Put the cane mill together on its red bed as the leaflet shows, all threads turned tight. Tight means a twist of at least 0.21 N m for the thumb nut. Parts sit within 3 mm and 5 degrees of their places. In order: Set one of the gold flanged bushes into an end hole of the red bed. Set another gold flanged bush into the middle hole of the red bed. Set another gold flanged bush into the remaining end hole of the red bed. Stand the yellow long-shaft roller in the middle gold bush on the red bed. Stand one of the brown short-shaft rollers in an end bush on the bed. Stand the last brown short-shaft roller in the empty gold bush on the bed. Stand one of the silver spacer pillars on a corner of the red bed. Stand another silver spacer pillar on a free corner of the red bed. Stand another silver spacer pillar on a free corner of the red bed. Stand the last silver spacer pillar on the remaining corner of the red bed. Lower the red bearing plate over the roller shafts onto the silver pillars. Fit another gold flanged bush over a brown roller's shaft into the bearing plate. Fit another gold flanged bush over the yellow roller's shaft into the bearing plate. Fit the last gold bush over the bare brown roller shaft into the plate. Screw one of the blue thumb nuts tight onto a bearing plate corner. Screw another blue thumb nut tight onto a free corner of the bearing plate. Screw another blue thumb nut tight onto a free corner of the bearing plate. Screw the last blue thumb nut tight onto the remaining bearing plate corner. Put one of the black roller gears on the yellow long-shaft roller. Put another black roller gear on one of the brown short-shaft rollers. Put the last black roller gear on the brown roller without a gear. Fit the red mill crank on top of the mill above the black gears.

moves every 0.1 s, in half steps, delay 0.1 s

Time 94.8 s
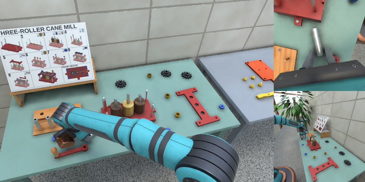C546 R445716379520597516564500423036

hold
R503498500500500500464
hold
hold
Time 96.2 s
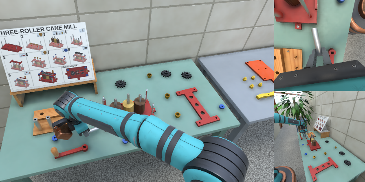C546 R445704378511599507549500413019

R504448500486560540500
R505452504490560541500
R505452504493560542500
R507456508497558542500
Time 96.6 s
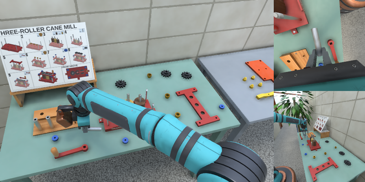C546 R446696378489599498517500401019

R507458509501560542500
R509458512504560542500
R511460514508560542500
R512460515511558541500
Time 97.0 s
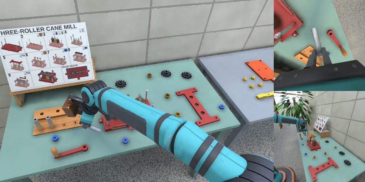C546 R447690380467594506483500402019

R516462515515558540500
R518462517518560538500
R521462520521560537500
R522462520525560532500
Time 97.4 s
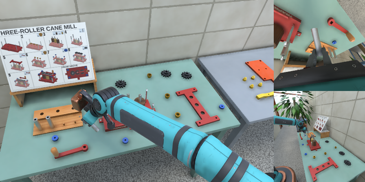C546 R449684383452584527451500413019

R523462519526558531500
R523464518528554527500
R522464515527548524500
R522466515527546521500
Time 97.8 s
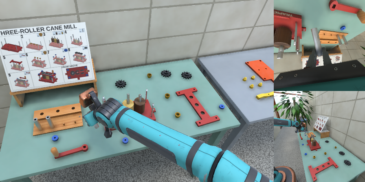C546 R453678387452570553425500433019

R521466515527544517500
R524466515528544516500
R526462515531546515500
R534456517535552515500
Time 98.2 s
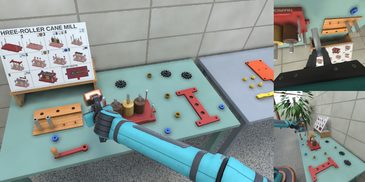C546 R456674389462556574411501454019

R540450519538556514500
R543444521541556512500
R544446520538552507500
R545454518532542505500
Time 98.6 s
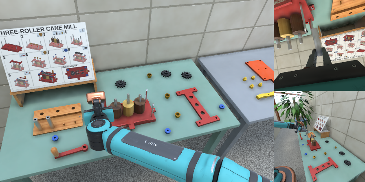C546 R462666393484537591402501482019

R542476514524530503500
R535502511514518501500
R524518507
hold
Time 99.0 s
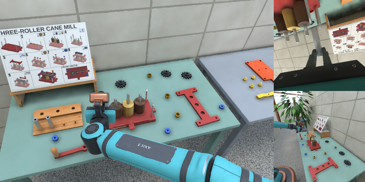C546 R469663395499525597400500499019

hold
hold
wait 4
R502500498
R502504498
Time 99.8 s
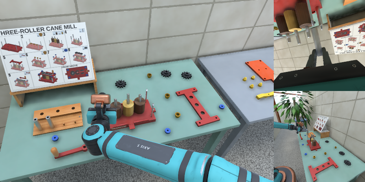C546 R469665396500525597400500499019

R502508498498500500500
R502510498
R502510498
R502510498
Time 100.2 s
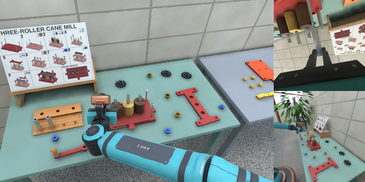C546 R469667395500526597400500499019

R502508498
hold
hold
hold
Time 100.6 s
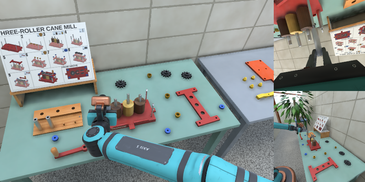C546 R469668395500526597400500499019

hold
R502518500
R502538500
R500562500
R500572498
